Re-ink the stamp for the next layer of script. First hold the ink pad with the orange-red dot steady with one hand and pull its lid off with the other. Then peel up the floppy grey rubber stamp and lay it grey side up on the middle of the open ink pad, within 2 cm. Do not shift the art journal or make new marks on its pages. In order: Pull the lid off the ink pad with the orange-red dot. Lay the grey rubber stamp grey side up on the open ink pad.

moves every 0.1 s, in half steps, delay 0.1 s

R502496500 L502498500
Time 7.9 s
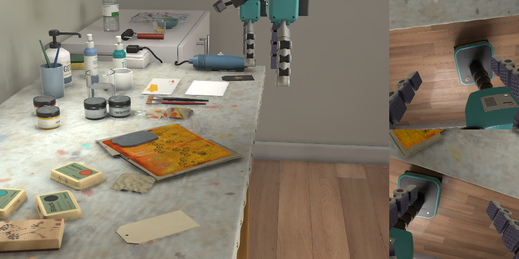C520 R534603667500600500503500600116e623492638 L539582544500600500503500600116e640486539

R502500498 L502500500
R502510498e496516500 L502510500e494514500
R502526498e496530500 L502524498e496530500
R502542500e496546500 L502542498e496544500
R502554500e492554502 L502554498e492552500
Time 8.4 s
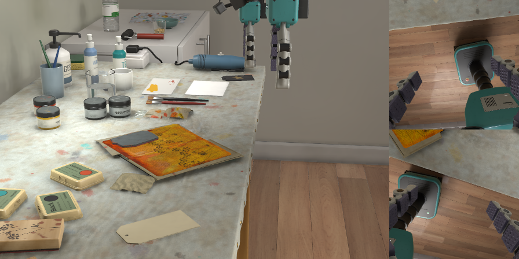C520 R534605666500600500503500600116e623494638 L539583544500600500503500600116e640487539

R502560500e492558502 L502562500e492556500
R502558500e494558502 L502558500e494556500
R502554498e496556502 L502554500e494556500
R502550498e496556500 L504552498e496554500
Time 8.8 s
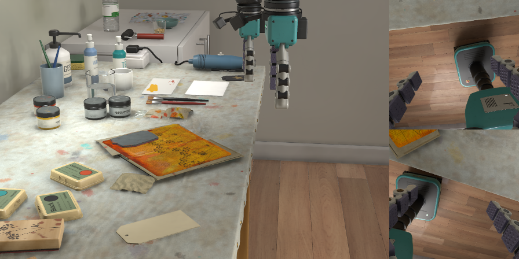C520 R534615667500600500503500600116e622503639 L539593544500600500503500600116e640496539

R502550498e496556500 L504552498e496554500
R502548500e498556500 L502550498e496554500
R502548500e498556500 L502548500e496554500
R502550500e496556500 L502550500e496556500
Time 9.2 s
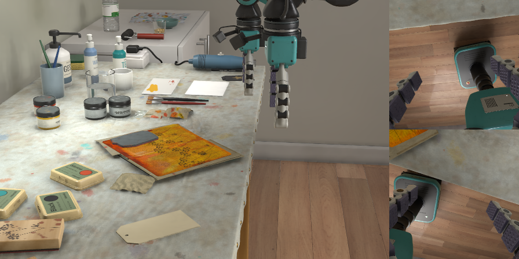C520 R534623666500600500503500600116e622511639 L539602544500600500503500600116e640504539

R502552500e496556500 L502552500e496556500
R502550498e496556500 L502552500e496556500
R502550498e498556500 L502550498e496556500
R502548498e500556500 L502548498e498556500
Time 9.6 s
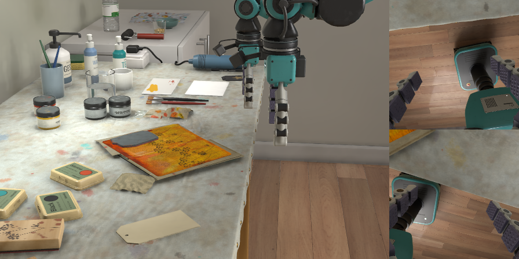C520 R534632667500600500503500600116e622520639 L539611544500600500503500600116e640513539

R502540500e502554500 L502540498e502556500
R502526500e504542498 L502528500e502544500
hold
hold
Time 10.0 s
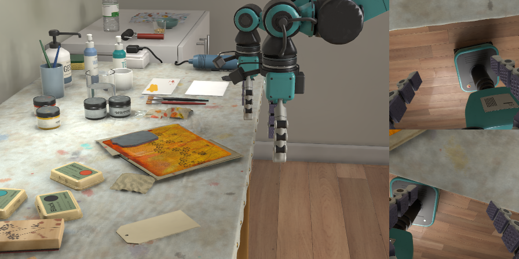C520 R534639667500600500503500600116e623529638 L539618544500600500503500600116e640522539

hold
hold
R480496485500494506500 L502498498
R455492467500488512500
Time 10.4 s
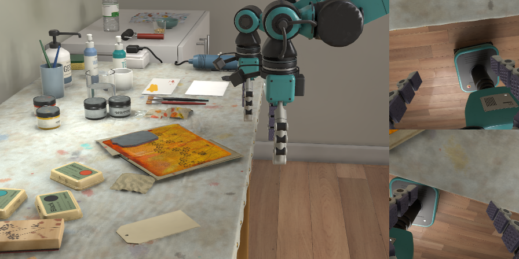C520 R534640667500600500503500600116e623530638 L539619544500600500503500600116e640523539

R425486446501480520500
R404482433499476526500 L498498500500500502500
R390478423497472530500 L480498511500504506500
R384478417495470532500 L457498523500510512495
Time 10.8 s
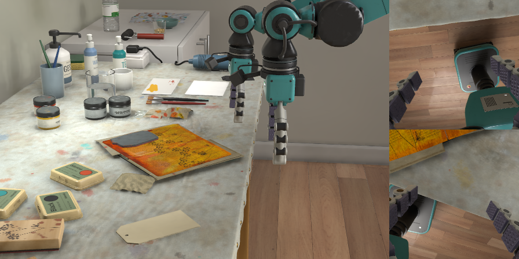C520 R524639660492600500494500600116e621530637 L539619544500600500503500600116e640523539

R382478417495470532500 L425498538500516518500
R380480415493470532500 L401498549503520524492
R380484415493470532500 L385498555505524528500
R380488415491468532500 L380498559505524530496
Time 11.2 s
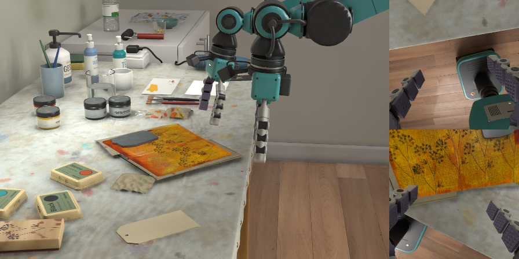C520 R505636647476597494477500597116e616533634 L529619549492600501510500599108e635524540

R380494415489468532500 L378496561507526532500
R380498415487468530500 L378496563507526532497
R382502415487470530500 L378496563509526532500
R382506415485470530500 L376496561509526532497
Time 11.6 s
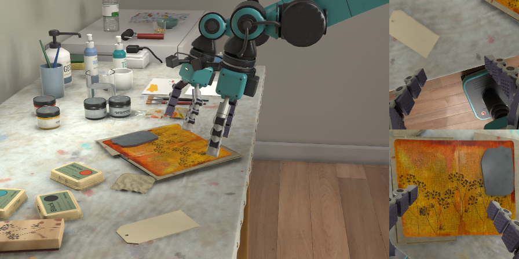C520 R485635633462591484460500592116e607538633 L509619559477597506524500597101e625527542

R382510415483470530500 L376496561511526532500
R382516415483470528500 L376496561513526530497
R384520417483470526500 L378496563513524530500
R384522417481470527500 L378496563515524530497
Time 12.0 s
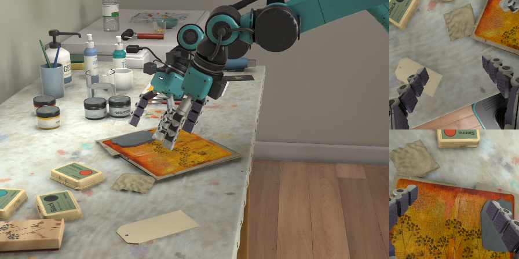C520 R466637619453583469445500584116e595548632 L489619569463592515538500592094e614532544

R386522417479470527500 L380496563515524530500
R390522419479470525500 L384496559515524528500
R404518431481474521500 L399496551513522524500
R425514446484480516500 L421496540513518520500
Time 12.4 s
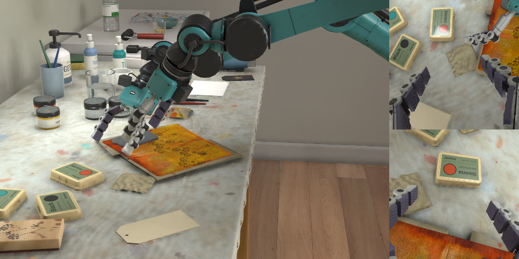C520 R447641606449572452432500573116e582566631 L469619579453584528550500586091e602540546

R455508465490488512500 L451494523
L478494511504504508497
L494494504502502504500
R500496498 L500496502502500502497
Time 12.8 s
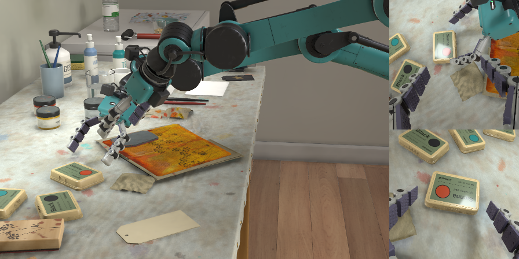C520 R437643599449565443426500567116e575581631 L458619585449578535557500582091e595546547

hold
hold
L502496498500500500500
hold
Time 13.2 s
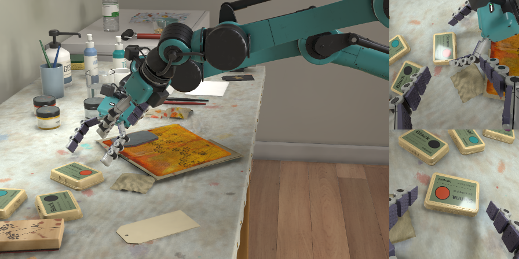C520 R436643598449564443425500567116e574582630 L458619585448578536557500582088e595546547

hold
hold
R504496500
R504494500 L504494500
R506492500
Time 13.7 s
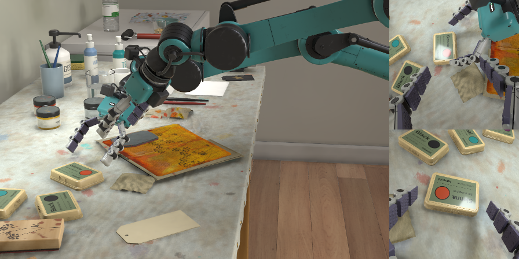C520 R436643598449564443425500567116e574582631 L458619585448578536557500582088e595546547

hold
hold
hold
R496514496 L490502506
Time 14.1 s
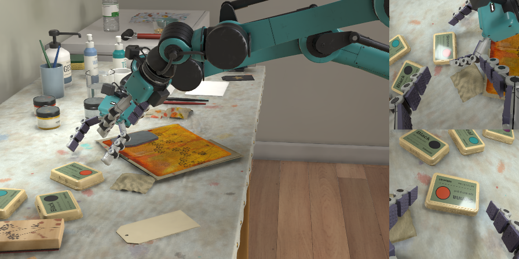C520 R437643598449564443426500567116e575581631 L458619585448578536557500582088e595546547

R490530492 L478510511
R486542488 L468516517
R486544488 L466516517
R492538490 L478510511
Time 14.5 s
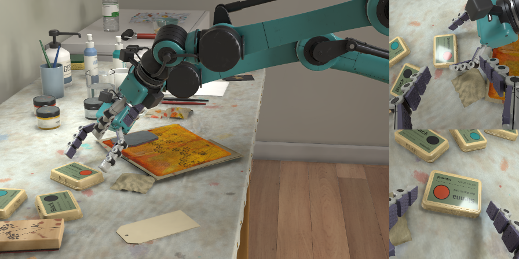C520 R435648597449564443425500567116e573586630 L454621586448578536557500582088e592549548

R496530492 L490502504
R498518494
R500508496
hold
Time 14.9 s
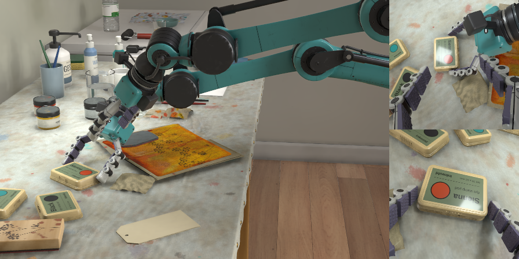C520 R433653596449564443425500567116e572592630 L452622588448578536557500582088e590552549

R502498500500500500482
hold
hold
hold
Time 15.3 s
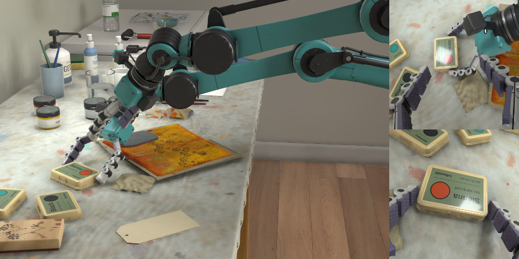C520 R433653596449564443425500567112e571593630 L452622588448578536557500582088e590552549

L500498500
hold
hold
R512500502500492500500 L486508508
R522500505500486500500 L468520517500500500503
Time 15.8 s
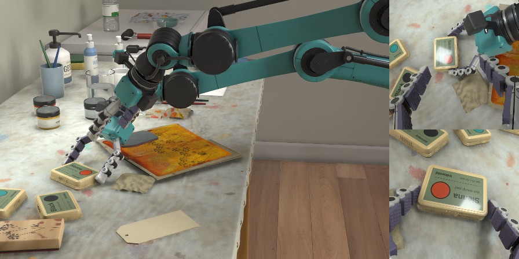C520 R434653596449564443425500567111e572592630 L452622588448578536557500582088e589552549

R532498511500480500500 L445536528500500500503
R534498513500480500500 L431548534500500500503
R526496509500484500500 L431560534500500502503
L441568532
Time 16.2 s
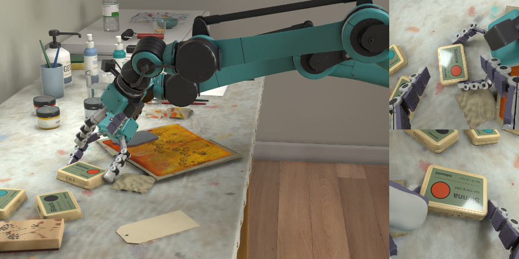C520 R438653598454564438420500559111e572591631 L443628592449578536557500582091e582562551

L459566523
L474556517
L488536508
hold
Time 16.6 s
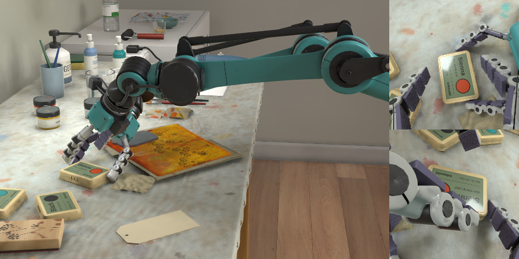C520 R439653598456564437418500557111e572591632 L436639596448578536557500582091e575577553

hold
hold
L502498500
hold
hold
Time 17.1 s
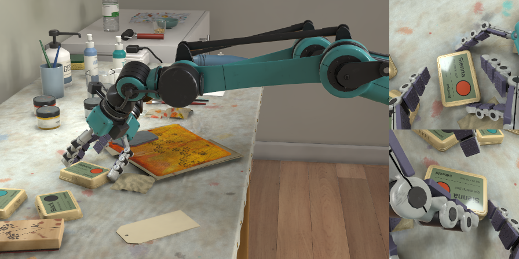C520 R439653598456564437418500557111e572591632 L435641596448577536557500582091e574579554

hold
R502500500 L504512498
R502502500 L504528496
L504540494
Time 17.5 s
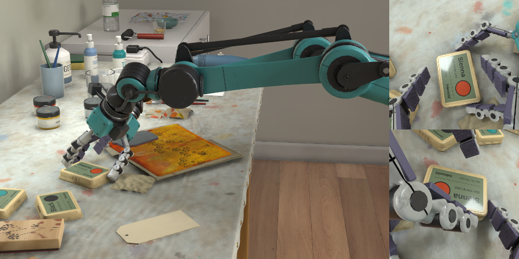C520 R439653598456564437418500557111e572591632 L435642596448577536557500582091e574580554

L504540494
L504528496
L504514498
L502504500
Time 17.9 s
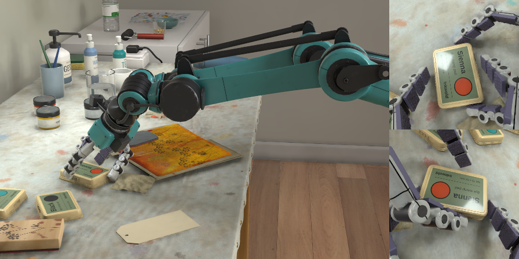C520 R439653598456564437418500557111e572591632 L436648595448577536557500582091e573581553

L502500500500500498474
hold
hold
hold
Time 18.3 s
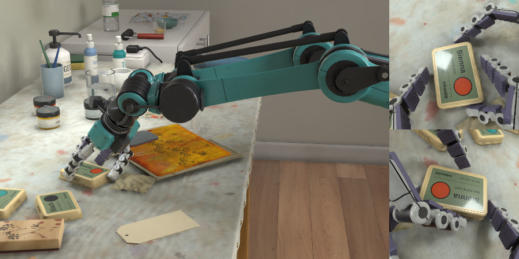C520 R439653598456564437418500557111e572592632 L436649595448578536557500582088e573582554

hold
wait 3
L502492500
L502486500
L502480500
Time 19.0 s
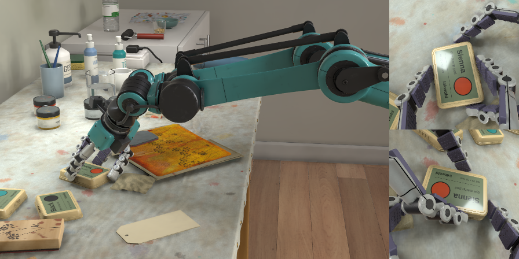C520 R439653598456564437418500557111e572592632 L436649595448578536557500582077e573582554

L502480500
L500478500
L500474500
L502470500
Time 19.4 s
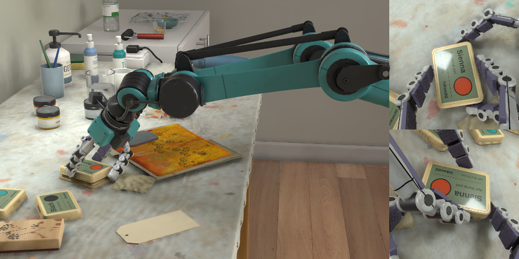C520 R439653598456564437418500557111e572592632 L436646596449578536557500582077e573581553

L502468498
L502476498500500502500
hold
hold
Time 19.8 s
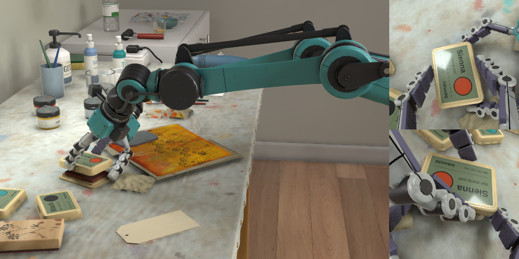C520 R439653598456564437418500557111e572592632 L436642596448578536557500582077e574580553

L502496500
hold
hold
R502498498500500500510
R504492502
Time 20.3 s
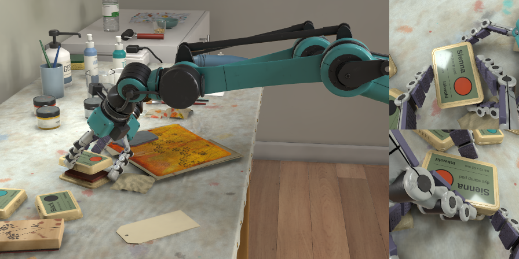C520 R439653598456564437418500557111e572591632 L436641596448577536557500582077e574579553

R516482518
R531468539 L504496496
R546454563 L515494480
R554448581500502500492 L529496459500502500500
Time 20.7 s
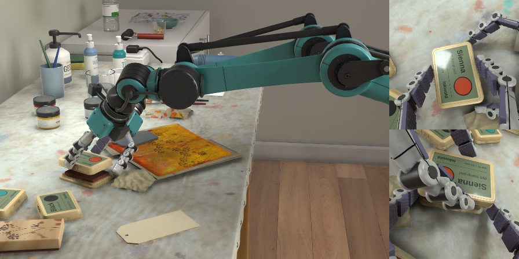C520 R441650602456564437418500557116e573587633 L436642595448577536557500582077e574579553

R557456600502508498500 L544498433500506500500
R555466615504514496484 L556498410500508498500
R551478627506520496500 L565498396500510498500
R550484633508524494491 L569500392500510498500
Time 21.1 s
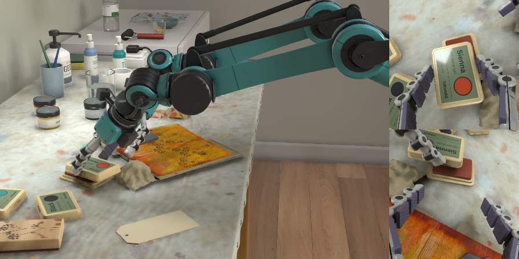C520 R450644618454565440421500561100e579572639 L442642585449577538559500581077e578569549

R548488635508526494500 L571500390500510500500
R548490633508526494496 L569500390500510498500
R541492617506522494500 L565506396500510498500
R533494593504518496500 L557512406498510498500
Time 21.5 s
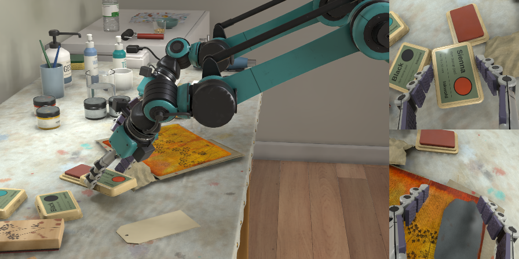C520 R457643640448569450431500572087e586563646 L453642567451577540564500577077e584558540

R520496557 L542524433
R511496528502506498500 L525532461
L512536484
L506534494500500500513
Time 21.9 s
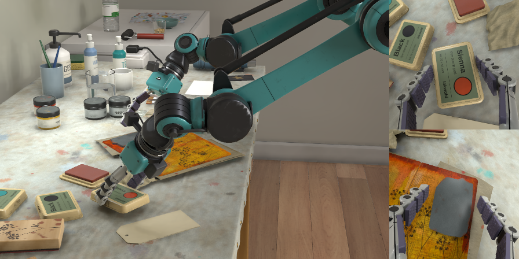C520 R461642650446570454435500576087e589559649 L460647557453578542566500575077e586555535

L504522496
L502508498500500500500
hold
hold
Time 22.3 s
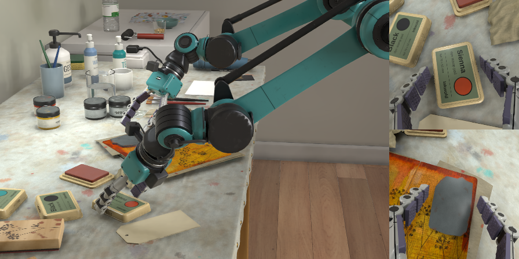C520 R461642650446571454435500576087e589559649 L460650556453577542566500575090e585556535

hold
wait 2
L502472500
R502496500 L504450506500500500479
L507442536
